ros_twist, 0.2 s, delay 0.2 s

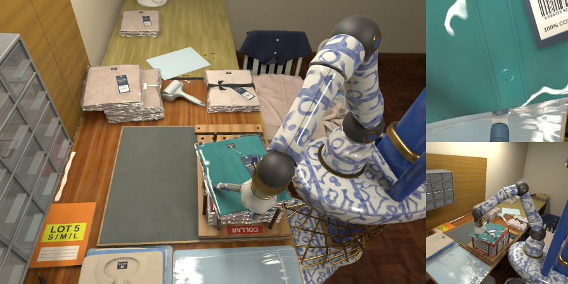R 427 180 160, 1 -21 -98, -83 54 -13, 137, tips 0 -106 132, 99 55 126, -7 8 146. Base. Camera 609 549 856, -12 -66 -74, -99 11 5

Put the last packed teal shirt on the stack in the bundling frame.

twist: {linear: {x: -0.002, y: -0.002, z: 0.015}, angular: {x: 0.04, y: 0.00, z: -0.01}}
gripper: {position: 0.136}
thumb: {thumb_x: 0.000, thumb_y: 0.006, thumb_z: -0.003}
index: {index_x: 0.000, index_y: 0.000, index_z: 0.000}
middle: {middle_x: 0.000, middle_y: 0.000, middle_z: 0.000}
cmd_vel: {linear: {x: 0.000, y: 0.000}, angular: {z: 0.00}}
